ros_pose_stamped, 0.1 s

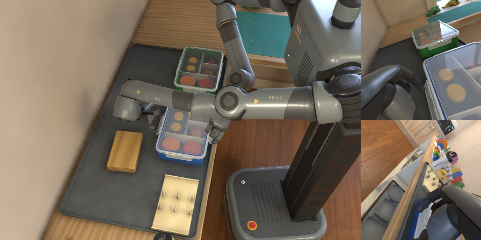R 361 3 61, 30 -8 -95, 39 92 5, 33, tips 18 12 124, 27 80 125, 6 44 75, -13 40 67. L 575 -61 65, -29 8 -95, 14 99 4, 33, tips 17 -12 124, 27 -80 125, 6 -44 74, -13 -40 66. Camera 549 785 1126, -5 -63 -78, -100 7 0
right_pose: {position: {x: 0.3612, y: 0.0031, z: 0.0613}, orientation: {x: 0.201, y: 0.967, z: -0.007, w: 0.157}}
right_gripper: {position: 0.0333}
right_thumb: {thumb_x: 0.0180, thumb_y: 0.0120, thumb_z: 0.1236}
right_index: {index_x: 0.0265, index_y: 0.0797, index_z: 0.1249}
right_middle: {middle_x: 0.0056, middle_y: 0.0439, middle_z: 0.0751}
right_ring: {ring_x: -0.0131, ring_y: 0.0403, ring_z: 0.0668}
left_pose: {position: {x: 0.5750, y: -0.0608, z: 0.0654}, orientation: {x: -0.065, y: -0.986, z: -0.031, w: 0.151}}
left_gripper: {position: 0.0335}
left_thumb: {thumb_x: 0.0166, thumb_y: -0.0121, thumb_z: 0.1235}
left_index: {index_x: 0.0266, index_y: -0.0803, index_z: 0.1251}
left_middle: {middle_x: 0.0056, middle_y: -0.0438, middle_z: 0.0745}
left_ring: {ring_x: -0.0131, ring_y: -0.0402, ring_z: 0.0663}

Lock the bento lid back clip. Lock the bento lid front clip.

right_pose: {position: {x: 0.3642, y: 0.0019, z: 0.0600}, orientation: {x: 0.202, y: 0.966, z: -0.009, w: 0.159}}
right_gripper: {position: 0.0329}
right_thumb: {thumb_x: 0.0169, thumb_y: 0.0126, thumb_z: 0.1236}
right_index: {index_x: 0.0265, index_y: 0.0801, index_z: 0.1250}
right_middle: {middle_x: 0.0056, middle_y: 0.0440, middle_z: 0.0751}
right_ring: {ring_x: -0.0131, ring_y: 0.0403, ring_z: 0.0670}
left_pose: {position: {x: 0.5731, y: -0.0600, z: 0.0620}, orientation: {x: -0.068, y: -0.985, z: -0.035, w: 0.153}}
left_gripper: {position: 0.0337}
left_thumb: {thumb_x: 0.0170, thumb_y: -0.0120, thumb_z: 0.1241}
left_index: {index_x: 0.0266, index_y: -0.0804, index_z: 0.1241}
left_middle: {middle_x: 0.0056, middle_y: -0.0438, middle_z: 0.0744}
left_ring: {ring_x: -0.0131, ring_y: -0.0402, ring_z: 0.0662}
